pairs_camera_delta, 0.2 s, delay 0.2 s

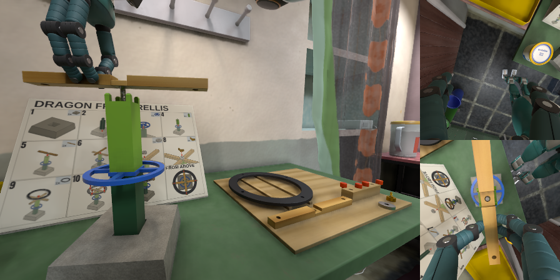R -183 -101 243, -1 100 8, 2 8 -100, 17, tips 0 -16 145, 12 17 146, -12 18 147. L -535 -186 -125, 0 99 11, 77 -7 64, 126, tips 0 75 145, 12 -74 147, -12 -74 147. Base. Head -40 6. Camera 229, 0 -99 -10

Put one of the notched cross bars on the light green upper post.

R: position x=-1 y=+18 z=+3 grip=-15 thumb thumb_x=+0 thumb_y=+20 thumb_z=-10 index index_x=+0 index_y=-17 index_z=-7 middle middle_x=+0 middle_y=-17 middle_z=-7 | L: position x=+0 y=+0 z=+0 | base forward=+0 left=+0 turn_left=+0.0
